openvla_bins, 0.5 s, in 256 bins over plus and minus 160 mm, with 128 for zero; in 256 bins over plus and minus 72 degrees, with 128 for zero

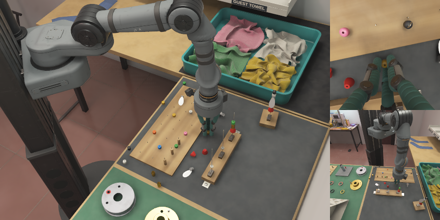R 164 81 1365, 9 65 75, 2 -76 65, 13. Base. Camera 1908, -9 -65 -75

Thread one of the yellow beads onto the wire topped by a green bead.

128 123 123 128 128 128 14 128 128 128
